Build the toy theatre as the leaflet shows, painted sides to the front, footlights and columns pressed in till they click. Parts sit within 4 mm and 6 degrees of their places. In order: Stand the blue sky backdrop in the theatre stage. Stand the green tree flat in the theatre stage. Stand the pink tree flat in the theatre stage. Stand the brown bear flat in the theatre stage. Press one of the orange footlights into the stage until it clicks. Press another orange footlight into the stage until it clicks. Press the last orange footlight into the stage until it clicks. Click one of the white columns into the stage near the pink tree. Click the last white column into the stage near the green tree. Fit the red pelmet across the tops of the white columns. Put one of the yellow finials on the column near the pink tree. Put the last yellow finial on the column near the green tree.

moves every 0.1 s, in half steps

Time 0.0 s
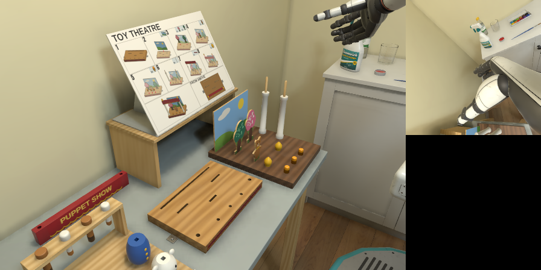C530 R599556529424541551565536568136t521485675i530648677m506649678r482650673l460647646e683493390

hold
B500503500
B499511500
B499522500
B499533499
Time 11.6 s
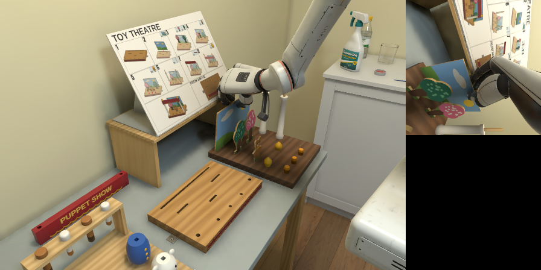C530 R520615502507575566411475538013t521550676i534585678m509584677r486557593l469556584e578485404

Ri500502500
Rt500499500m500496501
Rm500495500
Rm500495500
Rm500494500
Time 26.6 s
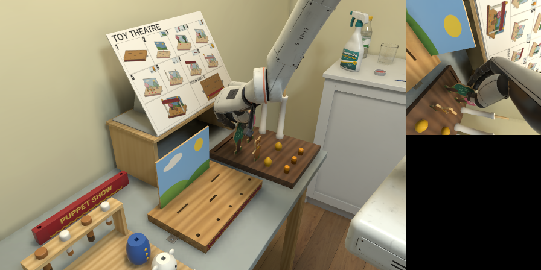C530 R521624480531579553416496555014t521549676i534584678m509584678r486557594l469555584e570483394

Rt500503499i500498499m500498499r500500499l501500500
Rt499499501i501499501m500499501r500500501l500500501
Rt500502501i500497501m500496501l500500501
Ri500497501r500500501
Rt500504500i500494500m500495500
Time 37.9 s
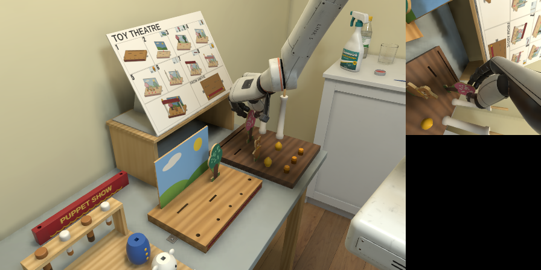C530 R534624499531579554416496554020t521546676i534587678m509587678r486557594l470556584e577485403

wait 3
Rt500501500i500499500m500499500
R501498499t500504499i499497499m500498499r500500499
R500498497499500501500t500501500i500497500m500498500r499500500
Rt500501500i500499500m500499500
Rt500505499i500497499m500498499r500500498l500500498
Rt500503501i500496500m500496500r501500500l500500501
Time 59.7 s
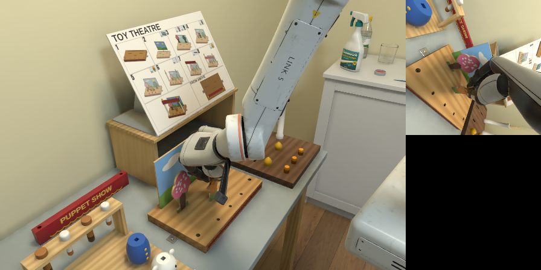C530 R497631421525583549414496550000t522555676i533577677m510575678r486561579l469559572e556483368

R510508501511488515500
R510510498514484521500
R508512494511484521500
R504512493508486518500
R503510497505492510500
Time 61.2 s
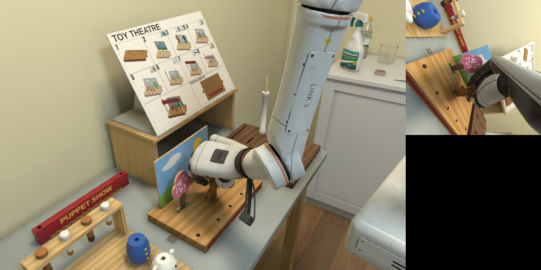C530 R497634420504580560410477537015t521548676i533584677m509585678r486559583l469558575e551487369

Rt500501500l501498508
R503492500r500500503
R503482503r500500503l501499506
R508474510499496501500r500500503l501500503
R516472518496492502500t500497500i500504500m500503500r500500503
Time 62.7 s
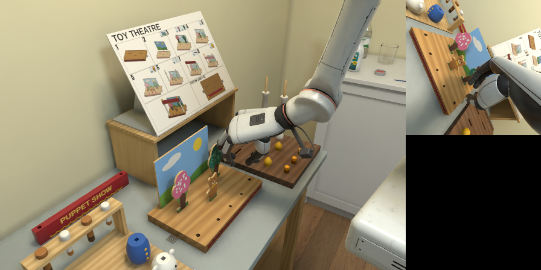C530 R520632440492592538401487511028t521542676i533591678m509591678r486557594l470556585e580477391

R553506531487484496500
R554506533487484496500
R555506531486482495500
R555506531484482497500
R562508529484480497500
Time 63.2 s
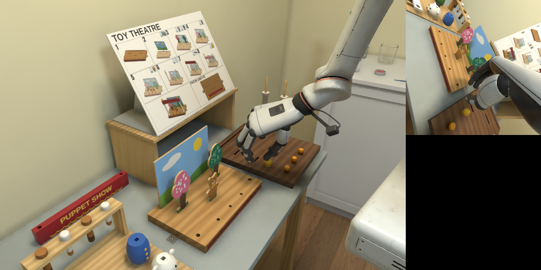C530 R535634448489596524401490495028t521542676i533591678m509591678r486557594l470556585e590479401

R568510526483478495500
R576512520483478492500
R577516510481480491500
R564524501484484494500
R545532498488488495500
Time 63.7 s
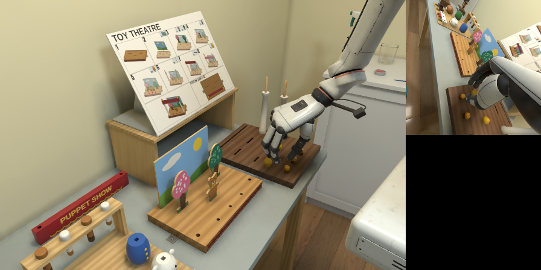C530 R554638451490599507403492478028t521542676i533591678m509591678r486557594l470556585e599485412

R521534498
R504530498498498496500
R498518496
R498508496
hold
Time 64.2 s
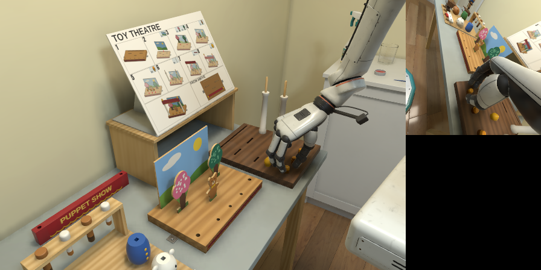C530 R557645450492600504403494475028t521542676i533591678m509591678r486557594l470556585e599489417

hold
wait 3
R499498499
hold
R499500499
hold
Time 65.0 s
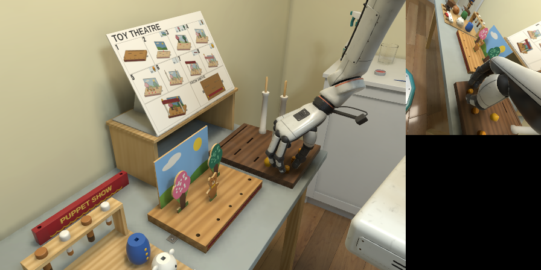C530 R557645450492600504403494475028t521542676i533591678m509591678r486557594l470556585e599489417

hold
R501498499
R503500500t500504500i500497500m500496500
R503504503501498501500
R502504504t500505500i500497500m500495500
Rt500504500i500497500m500495500
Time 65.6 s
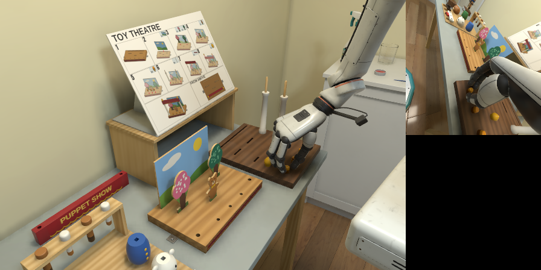C530 R557646451492600505404493474019t521546676i533588678m509586678r486557594l470556585e599490418

Rt500504500i500497500m500495500
Rt500504500i500497500m500495500
R501500499t500504500i500496500m500495500
Rt500504500m500495500
Rt500504500i500496500m500495500
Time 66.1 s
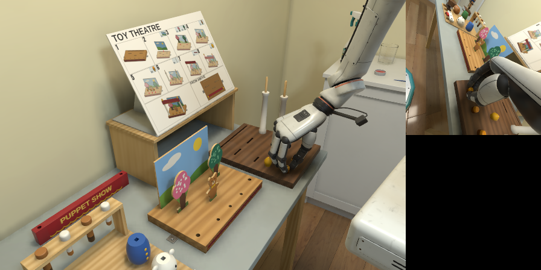C530 R557646451492600505404493474008t521551677i533582678m509580678r486557594l470556585e599490418

Rt500499500i500496500m500500499
Ri500496500m500500499
Ri500496500
Rt500505499i500500499m500498500
Rt501511497i499499499m499495498r500501497l500500497
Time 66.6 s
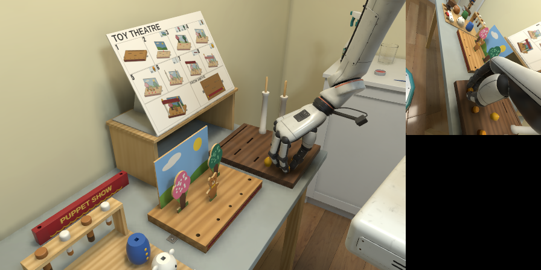C530 R557646451492600505404493474007t521550677i534579678m509580678r486557594l470556585e599490418

Rt501514496i499497498m499494497r500500496l501500496
Rt501511497r500500496
Ri499495498r500500496l501501496
Rm500495498r499500496
Rr499500496l501501497
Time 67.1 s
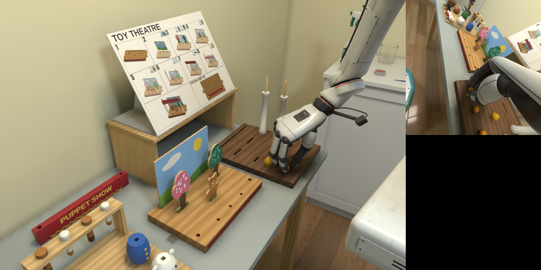C530 R557646451492600505404493474004t522553676i533580677m509578677r486557587l470557579e599490418

Rr500501496l500501497
hold
R500496497r500501496l500501497
R500490497
R499478499t500510497r499501497l500501497
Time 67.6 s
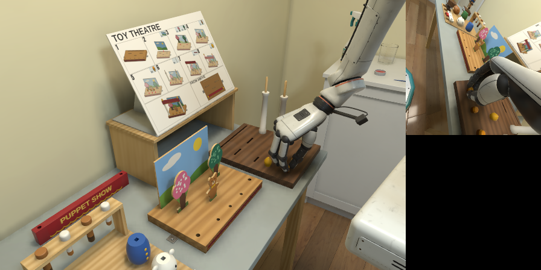C530 R557644451492600505404493475004t522553676i533580677m509578677r486558582l470558574e599489418

R499464499
R493454493r500502498l500501498
R484454482500498500500
R466464466499496501500i499495499r500502499
R445478450499494501500r499502499
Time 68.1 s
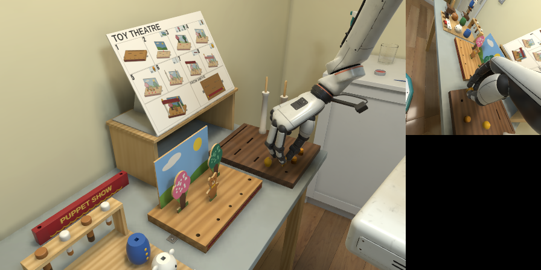C530 R551634446491600505404493473004t522553676i533580678m509578677r486560579l469559572e598482409

R430492437499494501500
R421498429500494503500
R421502426500492503500t500511497i499494498
R418502423500492503500t501513496m500494498
R418502423499492504500t501514495i499493497m500493497
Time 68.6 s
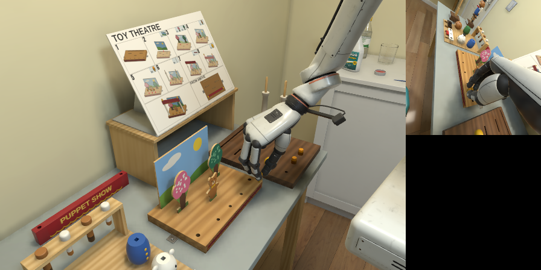C530 R529634427491600504406493466004t521554676i534579678m509579678r485561579l469559572e587480401

R420502425499492504500
R420502425499494504500
R421502426499494504500
R426504430499492504500
R433510437499494504500
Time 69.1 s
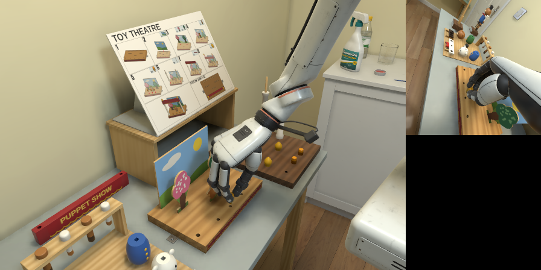C530 R510635409491600503408493461003t521554676i534579677m509578678r485561579l469559572e574480393

R451514450499496504500
R470516468499496504500
R485516484
R494510495
R500504500
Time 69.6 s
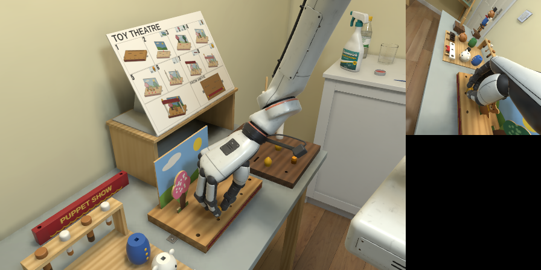C530 R501639401490599503410492458003t521554676i534579677m509578678r485561579l469559572e567483392

Rt501509498i498496499m499495498
hold
hold
Rt501509497i499495498
hold
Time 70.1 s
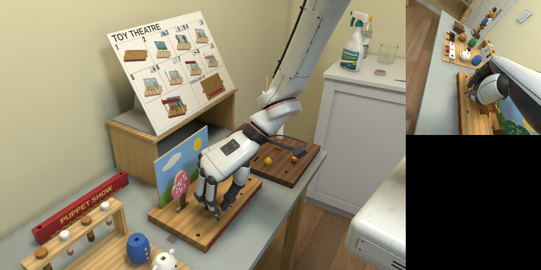C530 R501640401489599502410491458004t521554676i533580678m509578678r485561579l469559572e567483392

hold
hold
hold
R504498501
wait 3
R501500501
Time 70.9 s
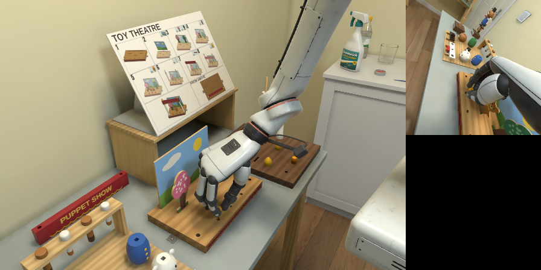C530 R502640401489599502410491458004t521553676i533579677m509578678r485561579l469559572e567483392

R503500503
R503500503
R503500503
R501504501
R503506500
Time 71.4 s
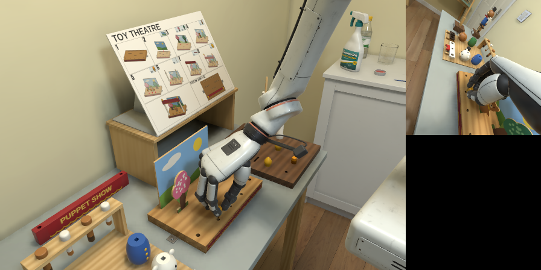C530 R502640402489599502410491458004t521553676i533579677m509578678r485561579l469559572e567484393

R503506500
R503506500
R501508499
R501508499
Rt500510497i499494498
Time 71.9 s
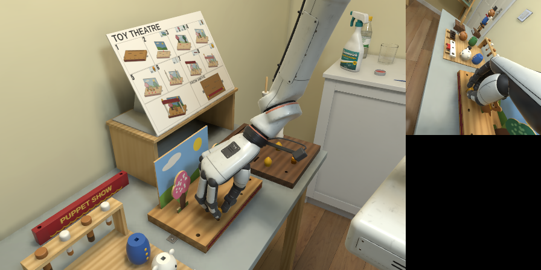C530 R502642402489599502410491458003t521554676i533579677m509578678r485561579l469559572e566485394

R503508500t501511497m500494498
Rt501513496i499493498m500494497
Rt501514496m500493497
hold
Ri498493497
R504504498
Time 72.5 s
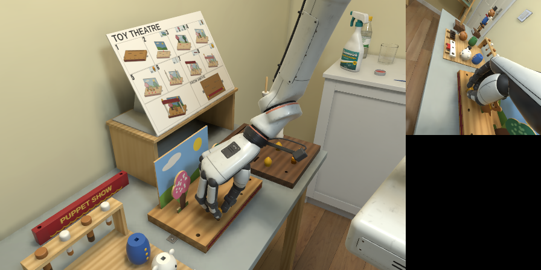C530 R502642402489599503410491458003t521554676i534579677m509578678r485561579l469559572e566485394

R504492498
R501482499
R500484500t501511496i499494498m500494497
Rt501509497i499495498m500495498
hold
